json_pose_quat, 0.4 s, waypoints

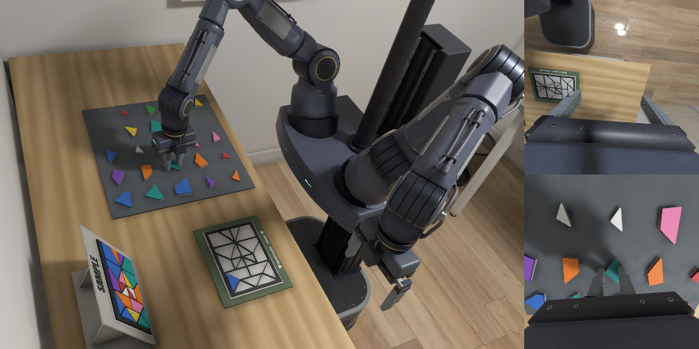R 501 -150 23, 0 0 -100, -99 -13 0, 24. L 330 461 272, 0 0 -100, 0 100 0, 110. Base. Camera 825 749 1000, -40 -57 -71, -89 42 16
{"right": {"position": [0.501, -0.150, 0.023], "rotation": [0.000, 0.752, -0.659, -0.001], "gripper": 0.024}, "left": {"position": [0.330, 0.461, 0.272], "rotation": [0.001, 0.000, -1.000, 0.000], "gripper": 0.110}, "base": [0.000, 0.000, 0.000]}

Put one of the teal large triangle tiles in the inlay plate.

{"right": {"position": [0.494, -0.124, 0.049], "rotation": [0.000, 0.748, -0.664, 0.000], "gripper": 0.015}, "base": [0.000, 0.000, 0.001]}
